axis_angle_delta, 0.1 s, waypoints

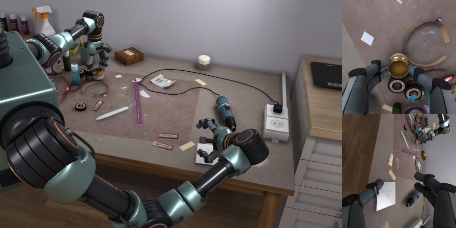R 560 -85 914, 2 86 -51, 35 47 81, 62, tips 0 -40 145, 12 39 147, -12 39 147. L 513 650 818, 0 0 -100, -88 -47 0, 34, tips 0 26 145, 12 -25 147, -12 -25 147. Camera -9 -773 1627, 45 69 -57, 85 -52 4

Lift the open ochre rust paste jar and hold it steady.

right position: 2.4 2.3 1.7; rotation: 0.67 0.67 -0.33 9.2; gripper: 6.2; thumb: 0.0 0.0 0.1; index: 0.0 0.0 0.0; middle: 0.0 0.0 0.0
left position: 2.2 -3.6 3.1; rotation: -0.35 0.15 0.92 5.4; gripper: 1.9; thumb: 0.0 -0.8 -0.2; index: 0.0 0.6 -0.1; middle: 0.0 0.7 -0.2
